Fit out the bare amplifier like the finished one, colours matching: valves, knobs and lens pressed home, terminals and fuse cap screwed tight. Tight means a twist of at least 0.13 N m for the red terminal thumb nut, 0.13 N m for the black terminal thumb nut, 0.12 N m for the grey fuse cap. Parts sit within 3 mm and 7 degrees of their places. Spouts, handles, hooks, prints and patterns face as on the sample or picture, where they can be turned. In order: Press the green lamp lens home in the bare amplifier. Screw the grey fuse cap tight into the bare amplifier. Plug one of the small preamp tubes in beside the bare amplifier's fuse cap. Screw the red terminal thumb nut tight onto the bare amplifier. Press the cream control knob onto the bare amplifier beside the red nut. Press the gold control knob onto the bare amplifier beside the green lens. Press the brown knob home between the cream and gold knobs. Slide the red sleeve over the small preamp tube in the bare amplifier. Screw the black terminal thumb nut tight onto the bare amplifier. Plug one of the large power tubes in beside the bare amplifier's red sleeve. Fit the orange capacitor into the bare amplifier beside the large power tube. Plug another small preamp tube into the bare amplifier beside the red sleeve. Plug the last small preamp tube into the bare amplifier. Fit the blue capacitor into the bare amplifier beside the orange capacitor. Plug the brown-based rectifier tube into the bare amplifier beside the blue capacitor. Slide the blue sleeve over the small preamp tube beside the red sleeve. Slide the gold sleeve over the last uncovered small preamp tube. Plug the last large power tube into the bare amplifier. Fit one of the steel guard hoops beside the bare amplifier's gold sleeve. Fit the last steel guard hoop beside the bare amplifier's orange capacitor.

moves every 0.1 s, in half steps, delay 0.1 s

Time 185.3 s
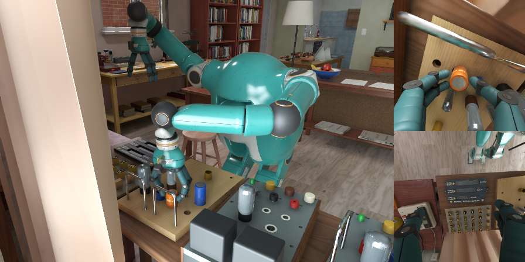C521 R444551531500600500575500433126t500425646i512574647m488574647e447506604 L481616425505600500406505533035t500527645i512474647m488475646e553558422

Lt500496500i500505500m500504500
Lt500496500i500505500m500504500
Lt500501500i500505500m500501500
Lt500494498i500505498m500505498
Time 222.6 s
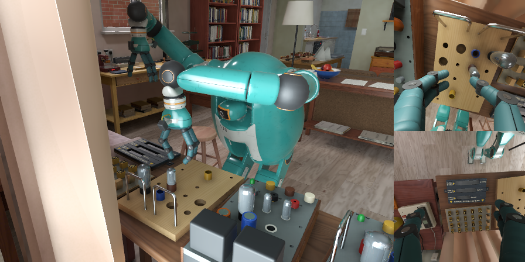C521 R444551531500600500575500433126t500425646i512574647m488574647e447506604 L484593438506600498413506548038t500528646i512473647m488473647e555540421

L471574537500502502500
L487574517
L497556505
L500534500
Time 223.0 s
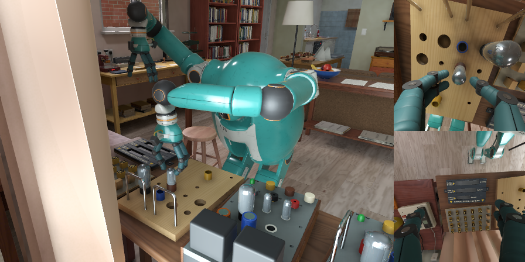C521 R444551531500600500575500433126t500425646i512574647m488574647e447506604 L479609446506600499413506549038t500528646i512473647m488473647e548549425

L500516500
hold
hold
hold
L500496498t500495500i500505500m500505500
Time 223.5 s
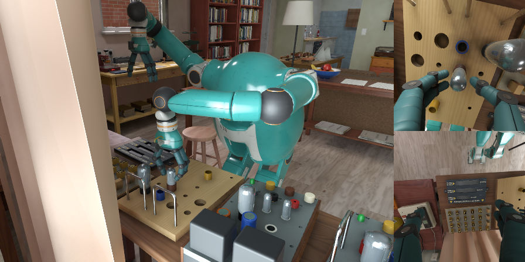C521 R444551531500600500575500433126t500425646i512574647m488574647e447506604 L479611446505600499413505549038t500528646i512473647m488473647e548550425

L499492496
Lt500495500i500505500m500505500
Lt500495500i500505500m500505500
Lt500495500i500505500m500505500
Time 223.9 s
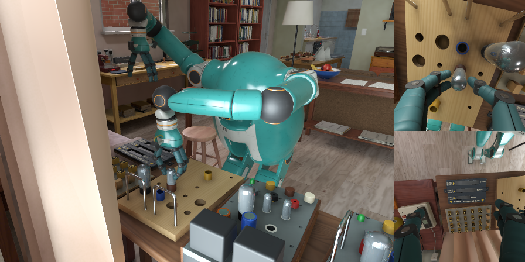C521 R444551531500600500575500433126t500425646i512574647m488574647e447506604 L479610445505600499413505549028t500523645i512478647m488478647e548550425

Lt500495500i500505500m500505500
Lt500498500i500505500m500505500
Lt500494498i500504499m500504499
Lt500481492i500514495m500514495
Lt500469484i500522490m500523490
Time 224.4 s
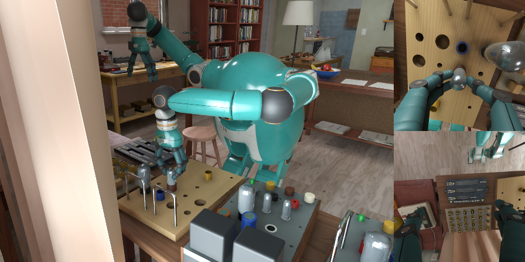C521 R444551531500600500575500433126t500425646i512574647m488574647e447506604 L479610445505600499413505549021t500520646i512482647m488482647e548550425

Lt500467481i500525488m500526488
L500498500i500526487m500527487
L500488500
L500476500t500469483
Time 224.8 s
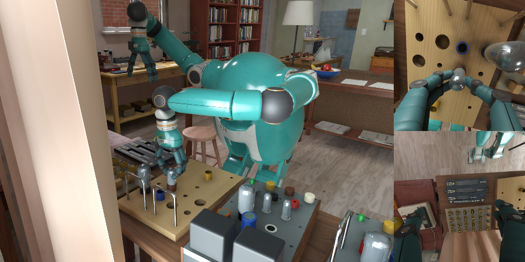C521 R444551531500600500575500433126t500425646i512574647m488574647e447506604 L479610445505600499413505549017t500517644i512482646m488482647e548550425

L507456492i500526488
L516438480500498500500
L534432460
L549440444500498500500
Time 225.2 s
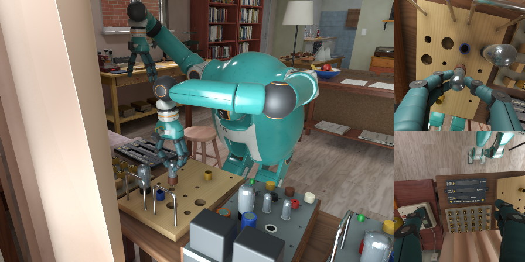C521 R444551531500600500575500433126t500425646i512574647m488574647e447506604 L481599442505600499413505548017t500517644i512482646m488482647e552543422

L557450434500498500500
L561458430500498498500
L562462427500498498500
L562464425
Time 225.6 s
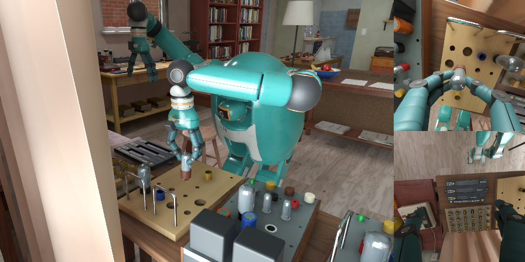C521 R444551531500600500575500433126t500425646i512574647m488574647e447506604 L492589429505600498412505547017t500517644i512482646m488482647e563539418

L562462425500496500500e563476488
L562462427
L562464427500498498500
L564466427500498498500
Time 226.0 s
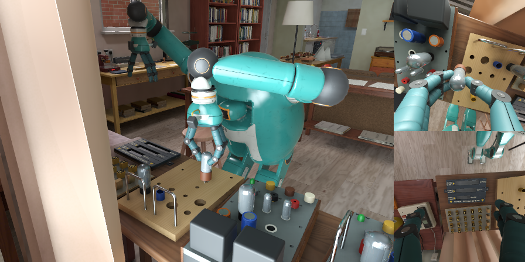C521 R444551531500600500575500433126t500425646i512574647m488574647e447506604 L506581413505600499411505545017t500517644i512482646m488482647e577535416

L564468425500496500500
L564472425
L565482423500498498500
L565490423500498498500
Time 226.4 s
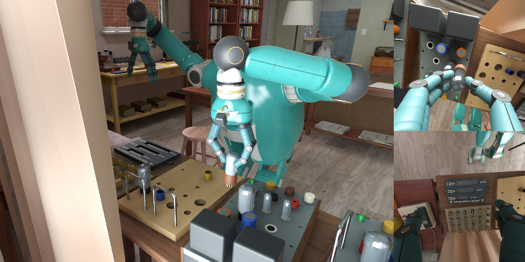C521 R444551531500600500575500433126t500425646i512574647m488574647e447506604 L521573394505600499410505543017t500517644i512482646m488482647e589533415

L565506423
L562524427498498500500
L552552438498496500500
L543576452
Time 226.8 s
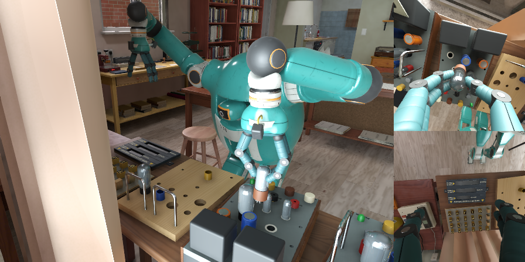C521 R444551531500600500575500433126t500425646i512574647m488574647e447506604 L534575380506600499410505542017t500517644i512482646m488482647e595534415

L526582470
L513574483
L505554493
L502532498
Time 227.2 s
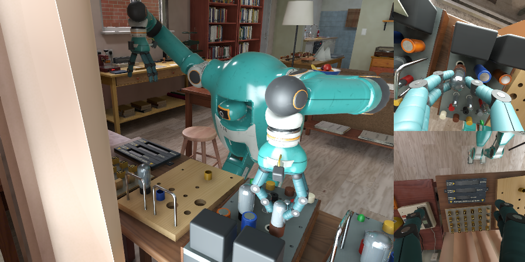C521 R444551531500600500575500433126t500425646i512574647m488574647e447506604 L540592372506600499409506541017t500517644i512482646m488482647e599540414

L500514500
hold
hold
hold
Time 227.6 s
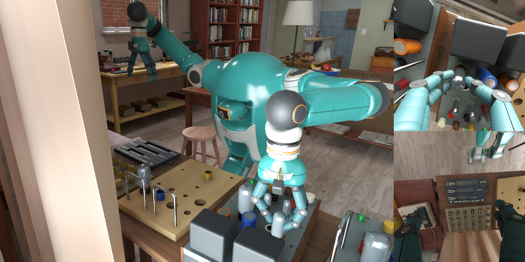C521 R444551531500600500575500433126t500425646i512574647m488574647e447506604 L540596372506600499409506541017t500517644i512482646m488482647e600542414

L500500500502500498500
L498502500501500496500t500470483m500528486e487494499
L494506501501500496500
L496508501
L500512500
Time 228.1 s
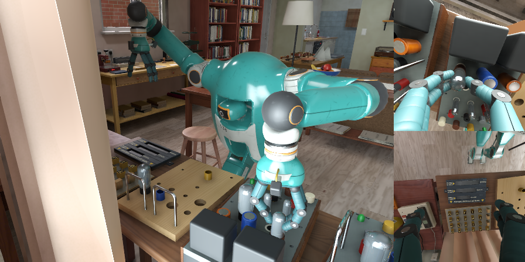C521 R444551531500600500575500433126t500425646i512574647m488574647e447506604 L540597372508600499409507541017t500517644i512483646m488482646e598541414

L502512500
R500500500 L500512500
L500510500
L500512500
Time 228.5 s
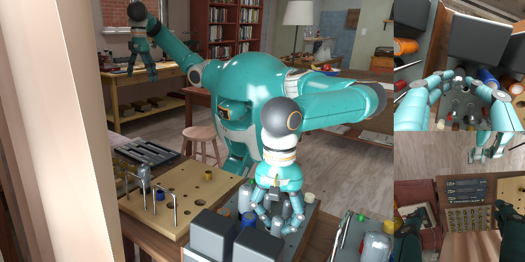C521 R444551531500600500575500433126t500425646i512574647m488574647e447506604 L540600372508600499409508541017t500517644i512483646m488482646e598543414

L500512500
L500512500
L500516500
L500520500
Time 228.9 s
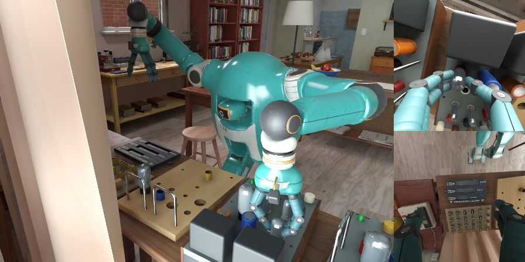C521 R444551531500600500575500433126t500425646i512574647m488574647e447506604 L540601372508600499409508541017t500517644i512483646m488482646e598543414

L500524500
L502528500
L500530500t500469482m500527488
L500536498
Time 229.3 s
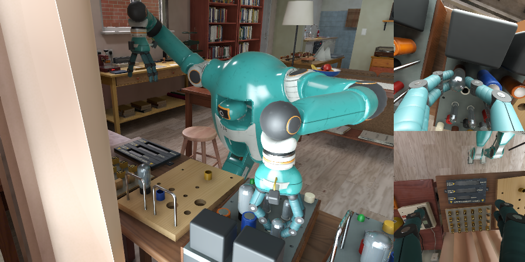C521 R444551531500600500575500433126t500425646i512574647m488574647e447506604 L540601372508600499409507541017t500516644i512482646m488482646e598544414

L502540498
L502502498502500500500
hold
hold
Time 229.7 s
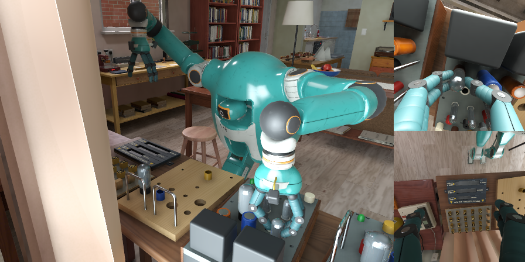C521 R444551531500600500575500433126t500425646i512574647m488574647e447506604 L540601372508600499409508541017t500516644i512482646m488482646e598544414

hold
hold
hold
R500502498
L502502500
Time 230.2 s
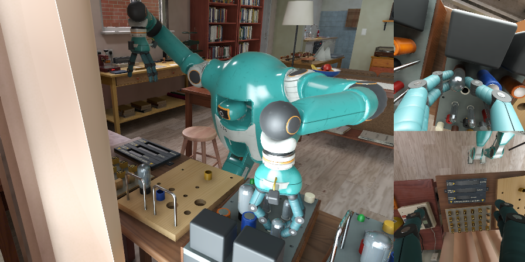C521 R444551531500600500575500433126t500425646i512574647m488574647e447506604 L540601372508600499409508541017t500516644i512482646m488481646e598543414

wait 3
Lt500484493i500514495m500514495
L500504498t500499500i500501500m500501500
Lt500501500i500499500m500499500
Lt500502500i500497500m500497500
Lt500503500i500496500m500496500
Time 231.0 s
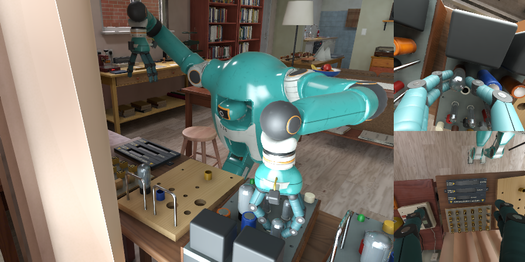C521 R444551531500600500575500433126t500425646i512574647m488574647e447506604 L540601372508600499409507541021t500518644i512480646m488480646e598543414

L500502500t500505500i500495500m500495500
L500492500t500507500i500495500m500495500
L500476500t500505501i500497500m500497500
L498452502500502500500m500499500
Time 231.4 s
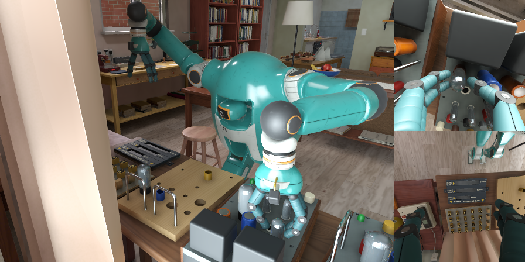C521 R444551531500600500575500433126t500425646i512574647m488574647e447506604 L540599372508600499409507541033t500525644i512475646m488475646e598543414

L492438510500506500500
L466448530500516500500
L440472552500526500500
L428496565500530500500t500501500
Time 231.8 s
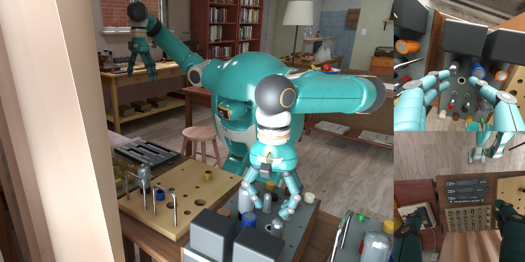C521 R444551531500600500575500433126t500425646i512574647m488574647e447506604 L535589376507600499413507548034t500526645i512475646m488474646e596539414

L424508567500532500500
L424514567500532500500
L424516565502532502500
L424518565502532502500e447502503
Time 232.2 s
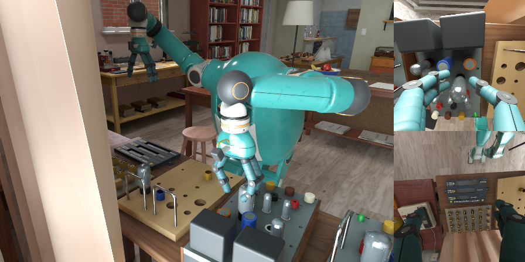C521 R444551531500600500575500433126t500425646i512574647m488574647e447506604 L519591391507600497427507568035t500527645i512475646m488474646e588540414

L424516567500532502500e446502505
L424514567500532502500
L424516565502532502500
L424518565500532502500
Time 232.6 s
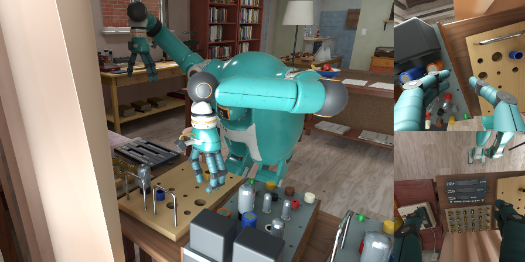C521 R444551531500600500575500433126t500425646i512574647m488574647e447506604 L502594406505600496446506584035t500527645i512475646m488474646e576542415

L426518567500532502500
L426518567500532500500
L426522565500532500500
L430534562502530502500
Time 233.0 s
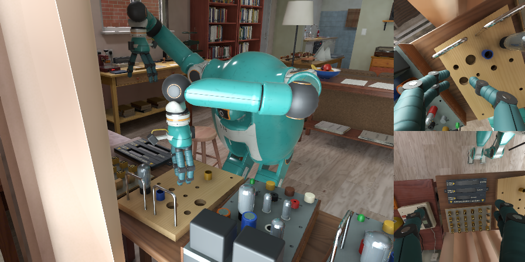C521 R444551531500600500575500433126t500425646i512574647m488574647e447506604 L486598421504600495468505595035t500527645i512475646m488474646e561544419

L436546557502528502500
L450556543500522502500
L465560528500516502500
L483548514500510500500
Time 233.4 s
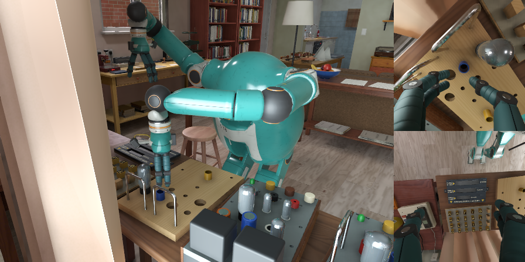C521 R444551531500600500575500433126t500425646i512574647m488574647e447506604 L473611432502600496487504599035t500527645i512475646m488474646e546551426

L495530505500506500500
L500514500
hold
hold
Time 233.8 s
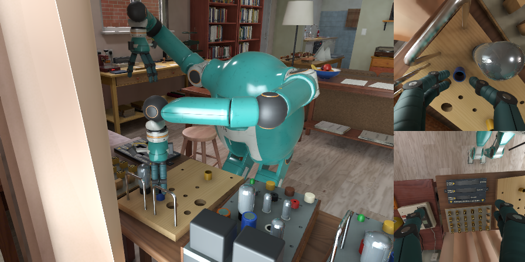C521 R444551531500600500575500433126t500425646i512574647m488574647e447506604 L472615433502600496490504599035t500527645i512475646m488474646e545554426

hold
Re497516497 L500508502e503514493
L500514502500498502500
L500520500
L498514498
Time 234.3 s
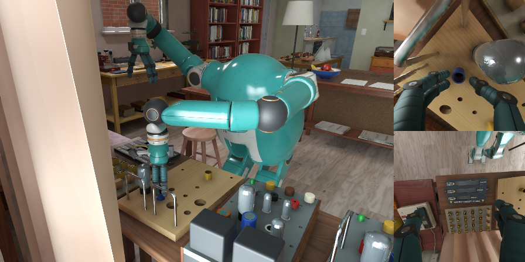C521 R444552531500600501575500433126t500425646i512574647m488574647e446508604 L472617433502600497490504599035t500527645i512475646m488474646e546556425

L500522502
L500512500
L500506500
hold
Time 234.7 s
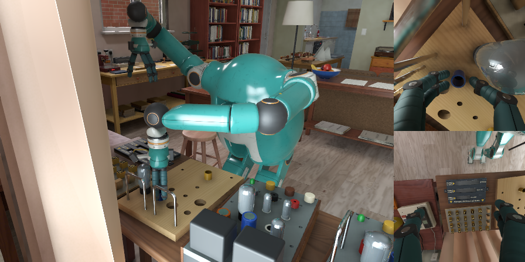C521 R444551531500600500575500433126t500425646i512574647m488574647e447508604 L472620433501600496489504599035t500527645i512475646m488474646e546558426

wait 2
Lt500495500i500504500m500504500
hold
Lm500504500
Lt500496500i500504500m500504500
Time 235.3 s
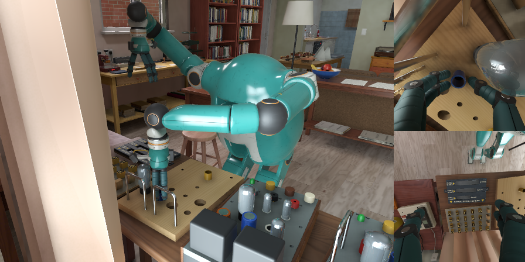C521 R444551531500600500575500433126t500425646i512574647m488574647e447508604 L472620433501600496489504599030t500524645i512477646m488477646e546558426

Lt500496500i500504500m500504500
Lt500496500m500504500
Lt500496500i500504500m500504500
Lt500501500i500499500m500504500
Lt500499500i500500501m500501500
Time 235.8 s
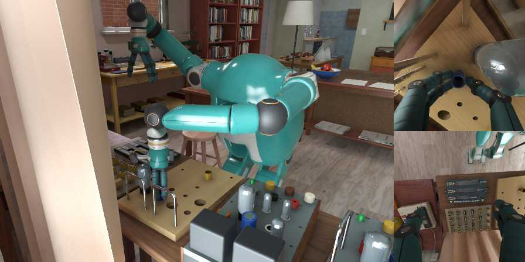C521 R444551531500600500575500433126t500425646i512574647m488574647e447508604 L472620433501600496489504599020t500519646i512481646m488482646e546558426

Lt500493497i500505498m500504498
Lt500486495i500509497m500507497
Lt500492497i500505498m500504498
L500494500t500492497i500506498m500506498
L502484500t500491497i500507498m500507498
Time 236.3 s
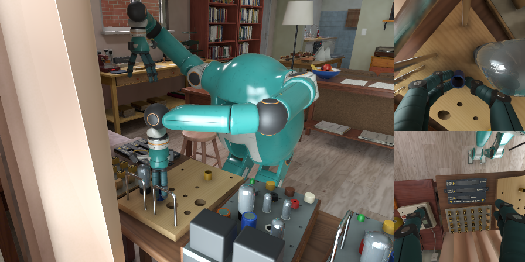C521 R444551531500600500575500433126t500425646i512574647m488574647e447508604 L472620433501600496489504599018t500517645i512482646m488483646e546558426

L515470495500502500500t500490496i500508497m500508497
L536456486i500509497
L559450479500502500500
L578452473500502500500t500489496m500508498
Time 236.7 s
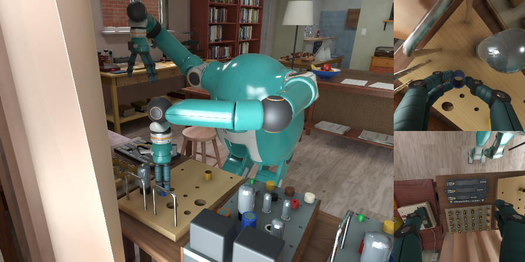C521 R444551531500600500575500433126t500425646i512574647m488574647e447508604 L477612431501600496490504599017t500517645i512482646m488483646e553553421

L589458467500504500500
L591460466500504500500t500488495i500510497m500509497
L593460466t500486494i500511496m500511496
L591460466502504498500
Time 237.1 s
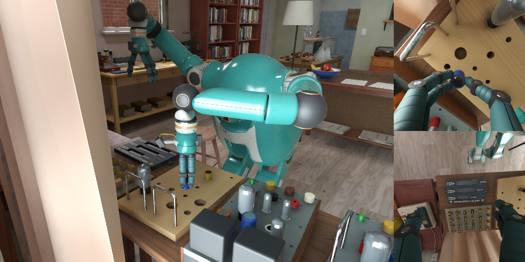C521 R444551531500600500575500433126t500425646i512574647m488574647e447508604 L496603424500600495493504600017t500517645i512482646m488483646e573548414

L591460466t500485494i500512496m500512496
L591458466500504500500
L593460466
L593462466500502498500
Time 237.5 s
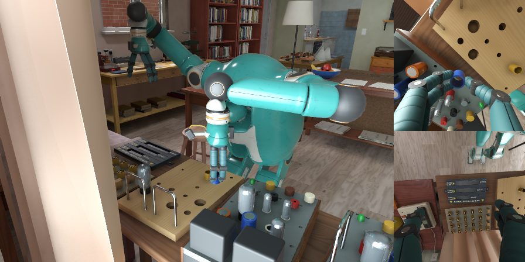C521 R444551531500600500575500433126t500425646i512574647m488574647e447508604 L516594416500600496495504600017t500516645i512482646m488483646e594543413

L593468466500504498500
L595476465e589474522
L585498469500504498500e585480525
L564528476
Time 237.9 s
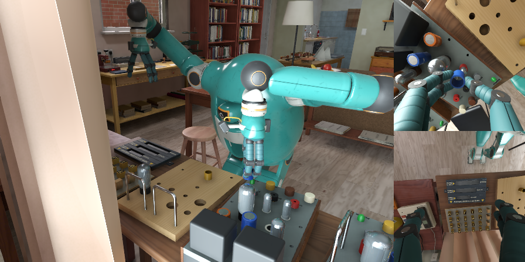C521 R444551531500600500575500433126t500425646i512574647m488574647e447508604 L535588410500600495497505600017t500516645i512482646m488483646e609539416

L541542483
L519536492
L504522499
L500508500
